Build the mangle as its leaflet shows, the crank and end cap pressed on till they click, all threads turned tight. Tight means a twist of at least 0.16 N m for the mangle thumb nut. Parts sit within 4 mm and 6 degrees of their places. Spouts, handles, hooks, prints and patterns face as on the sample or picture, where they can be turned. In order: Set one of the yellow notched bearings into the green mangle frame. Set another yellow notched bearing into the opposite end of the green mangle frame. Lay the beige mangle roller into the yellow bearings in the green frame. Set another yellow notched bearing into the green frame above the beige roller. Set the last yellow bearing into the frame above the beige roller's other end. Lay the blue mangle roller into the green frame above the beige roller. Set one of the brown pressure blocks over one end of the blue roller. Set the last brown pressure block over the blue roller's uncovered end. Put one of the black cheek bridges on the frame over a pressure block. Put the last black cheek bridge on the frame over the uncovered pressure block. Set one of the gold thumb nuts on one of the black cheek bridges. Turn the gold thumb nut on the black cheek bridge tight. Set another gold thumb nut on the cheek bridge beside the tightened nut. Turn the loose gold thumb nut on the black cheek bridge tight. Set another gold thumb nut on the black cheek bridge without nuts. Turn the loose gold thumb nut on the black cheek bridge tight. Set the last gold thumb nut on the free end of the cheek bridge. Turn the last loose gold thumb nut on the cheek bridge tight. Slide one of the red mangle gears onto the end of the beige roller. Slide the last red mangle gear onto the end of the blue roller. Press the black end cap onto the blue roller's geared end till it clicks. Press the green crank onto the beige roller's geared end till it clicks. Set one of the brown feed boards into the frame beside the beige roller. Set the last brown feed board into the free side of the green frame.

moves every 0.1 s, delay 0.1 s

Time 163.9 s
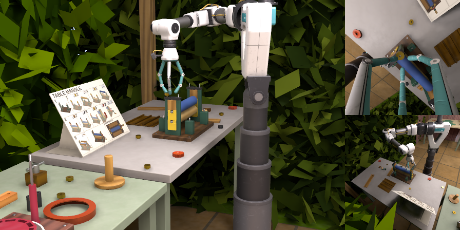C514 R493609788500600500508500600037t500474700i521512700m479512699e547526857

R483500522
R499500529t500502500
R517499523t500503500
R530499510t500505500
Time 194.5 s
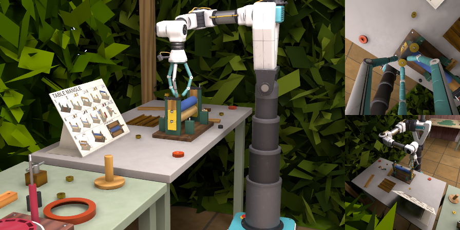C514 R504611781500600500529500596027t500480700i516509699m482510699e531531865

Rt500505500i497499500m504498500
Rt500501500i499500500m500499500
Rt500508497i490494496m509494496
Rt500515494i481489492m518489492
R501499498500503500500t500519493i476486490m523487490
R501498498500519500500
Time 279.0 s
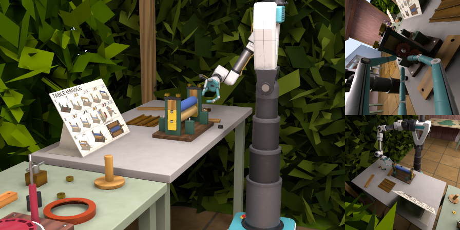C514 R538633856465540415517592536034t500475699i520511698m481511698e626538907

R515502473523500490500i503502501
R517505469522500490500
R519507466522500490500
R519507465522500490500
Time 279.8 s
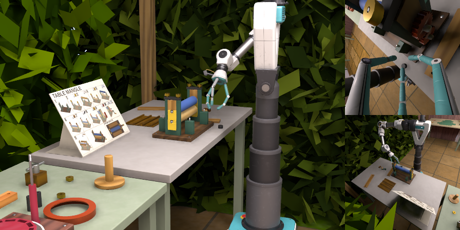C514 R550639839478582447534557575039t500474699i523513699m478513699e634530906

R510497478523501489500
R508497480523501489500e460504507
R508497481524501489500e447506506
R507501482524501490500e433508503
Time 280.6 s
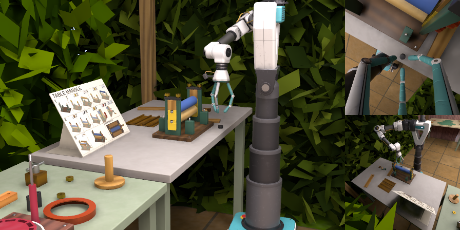C514 R556645830498600494542507591039t500474699i523513699m478513699e596538907

R504532493
R503521497503500499500
R502511498
hold
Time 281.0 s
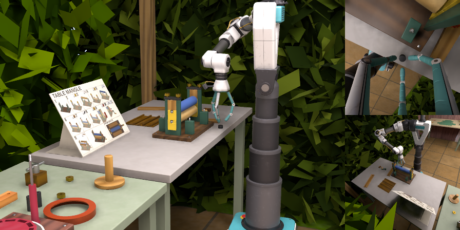C514 R557654829500600500542500591039t500474699i523513699m478513699e588544904

hold
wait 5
R500505498
R500512498
R500517498
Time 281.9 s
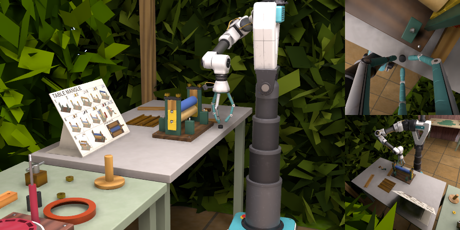C514 R557656829500600500542500591039t500474699i523513699m478513699e587545903

R501518499e498506498
R501512499
hold
hold
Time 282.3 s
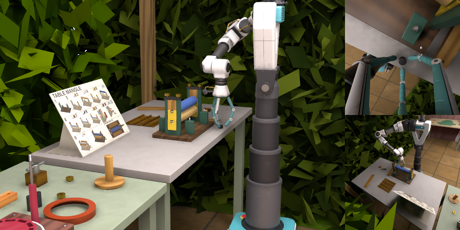C514 R557660829500600500542500591039t500474699i523513699m478513699e586547902

Rt500502500i498499500m501499500
Rt500508500i493496500m506496500
Rt500511500i490494500m509494500
Rt500511500i490494500m509494500
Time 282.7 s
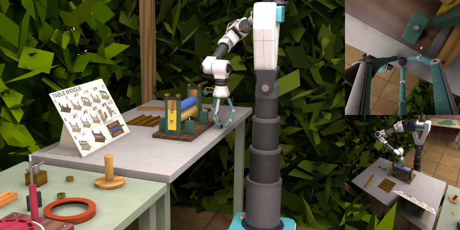C514 R557661829500600500542500591026t500481699i517510699m483510699e586547902

Rt500505500i496497500m505497500
Rt500503498i495497497m504498498
Rt500507497i489494495m510494496
Rt500511496i485491494m514492494
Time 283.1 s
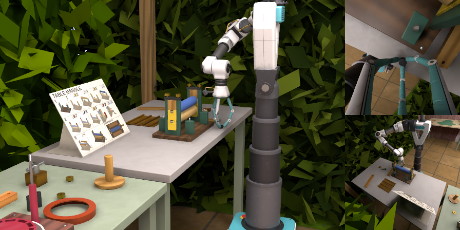C514 R557661829500600500542500591020t500484699i514508699m485508699e586547902

hold
Rt500511496m515492494
hold
Ri485492494m515492494
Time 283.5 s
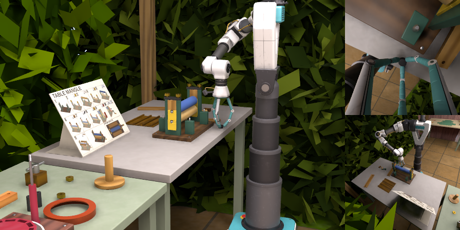C514 R557661829500600500542500591019t500485698i514508699m485509699e586547902

Ri484491494m515491494
Rm516491494
hold
R500496499
R500490499
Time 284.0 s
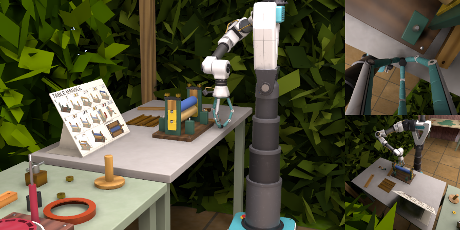C514 R557661829500600500542500591019t500485698i514508699m485509699e586547902

R500479501498500501500
R500468506494500503500
R500460512488500505500
R498459518483500507500
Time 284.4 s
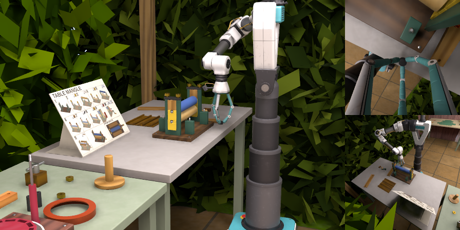C514 R557652830498600494542506591019t500485698i514508699m486509699e594541906

R497460521479500508500
R496462523478500510500
R495464524477500511500
R494467524477500511500
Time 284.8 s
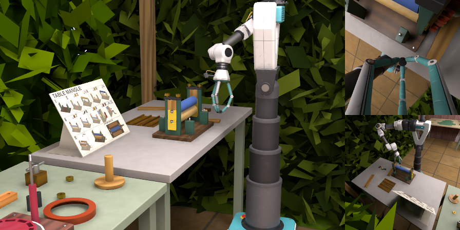C514 R555639836489595471540531586019t500485698i514508699m486509699e624531908

R493471524477500511500
R492474525478500511500
R491479526478500511500
R490484527478499511500
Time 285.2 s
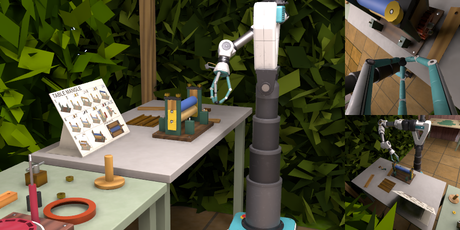C514 R552630843479583448535556575019t500485698i514508699m486509699e642527905

R488494528477499511500
R485506529477500512500
R484515530477500512500
R484518530478501511500
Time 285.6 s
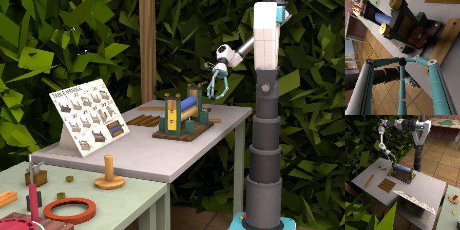C514 R548629851471564428527577558019t500485698i514508699m486509699e640529905

R486517529478501511500
R487513527478501511500
R489511525478501512500
R489507524479501512500e461537500
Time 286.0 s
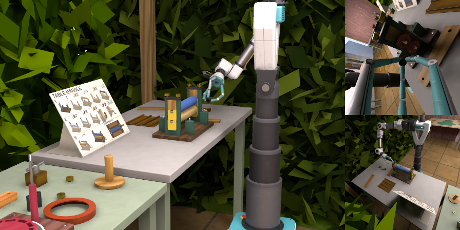C514 R543633860465540415517592536019t500485698i514508699m486509699e627536907

R490506523479501511500e462544496
R491505522478501511500t500510497i483492493m516490493
R492504517480500510500
R492502509483500509500
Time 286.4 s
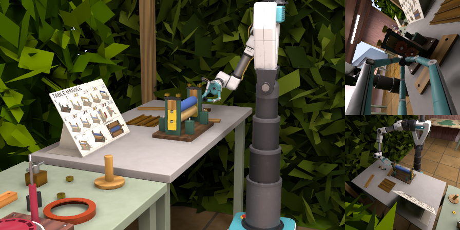C514 R539634868461513409506599512019t500485698i513509699m485508699e614550905

R493500502488500506500
R496499497i485491494
hold
hold
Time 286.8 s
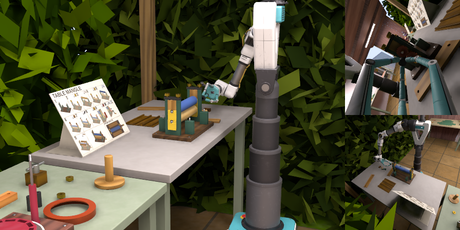C514 R537633868461501408501600501019t500485698i513508699m485508699e609557903

hold
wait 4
Rm517492493
hold
hold
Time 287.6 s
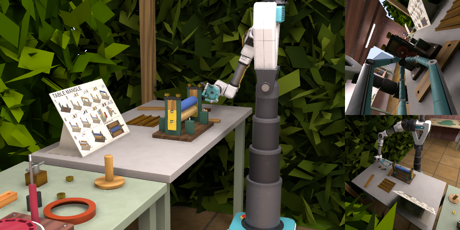C514 R537634868461501408501600501019t500485698i513508699m485508698e609557903

R496497496
R491495493500499501500
R485493487
R482492482499498501500
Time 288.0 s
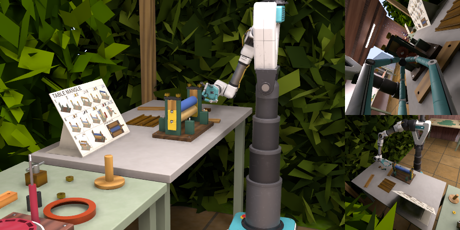C514 R536633867462501408501600501019t500485698i514508699m485508698e608557903

R484493481
R488495483
R493498486
R496498488
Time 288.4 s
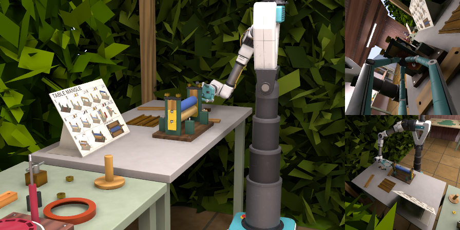C514 R530631861463500407500600500019t500485698i514508699m485508698e607557903

R497499489
R497498491
R498498493
hold
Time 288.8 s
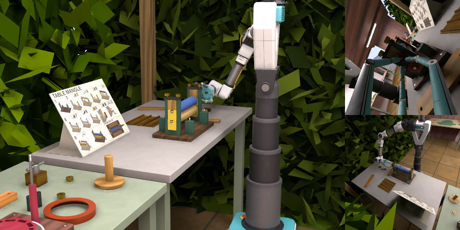C514 R529631859463500407500600500019t500485698i514508699m485508698e606557903

hold
hold
R500498496t500516494i476487490m525486489
R498498493t500520493i472484487m529483486e495499500
R497498490m530483486
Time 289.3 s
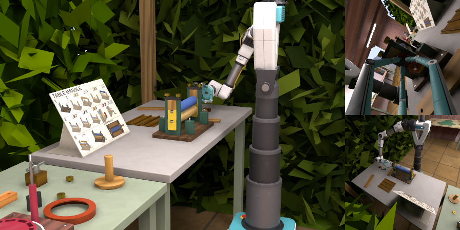C514 R529631858463500407500600500019t500485698i513508698m486508698e606557903

R496498488t500520493i471484487
R495498485
R494497483
R493497481
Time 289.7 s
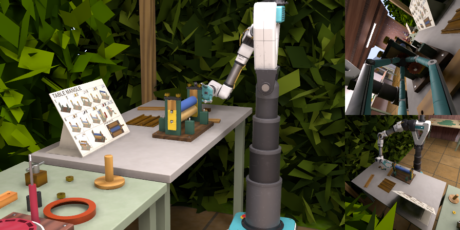C514 R529631857463500407500600500018t500485698i513508698m485507698e606556903

R493497481
Rt500521492i473483487m528485488
hold
R495497487
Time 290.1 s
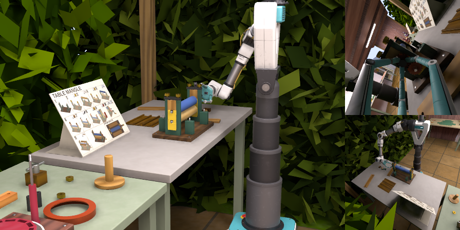C514 R528631856462500407500600500017t500486697i512508697m485506697e606556904

R498497492
R500498498
R502498503
R504498505
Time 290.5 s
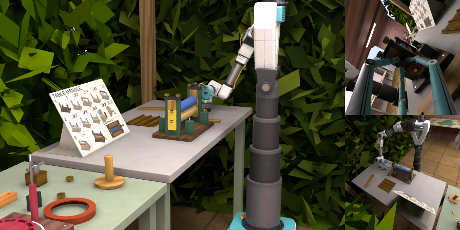C514 R528631856463501407500600501017t500486697i512508697m485507698e606556903

R504498507
hold
Rt500513496i480488492m520488492
R502499502i480489492
